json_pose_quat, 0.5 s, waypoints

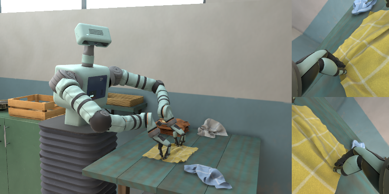R 517 -37 813, 0 0 -100, 100 -6 0, 0, tips 13 29 105, 18 42 105, 3 41 105. L 530 169 813, 0 -1 -100, -100 7 0, 0, tips 12 -32 106, 18 -43 106, 3 -42 105. Base. Camera 931 -1255 1324, -39 91 -16, 92 40 3
{"right": {"position": [0.517, -0.037, 0.813], "rotation": [0.000, 0.727, 0.687, -0.001], "gripper": 0.000, "thumb": [0.013, 0.029, 0.105], "index": [0.018, 0.042, 0.105], "middle": [0.003, 0.041, 0.105]}, "left": {"position": [0.530, 0.169, 0.813], "rotation": [0.003, 0.682, -0.731, 0.004], "gripper": 0.000, "thumb": [0.012, -0.032, 0.106], "index": [0.018, -0.043, 0.106], "middle": [0.003, -0.042, 0.105]}, "base": [0.000, 0.000, 0.000]}

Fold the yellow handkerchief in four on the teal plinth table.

{"right": {"position": [0.518, -0.037, 0.819], "rotation": [0.000, 0.727, 0.687, -0.002], "thumb": [0.013, 0.040, 0.102], "index": [0.017, 0.034, 0.102], "middle": [0.003, 0.038, 0.104]}, "left": {"position": [0.530, 0.170, 0.820], "rotation": [0.002, 0.682, -0.731, 0.003], "thumb": [0.013, -0.045, 0.102], "index": [0.017, -0.036, 0.103], "middle": [0.003, -0.039, 0.104]}}
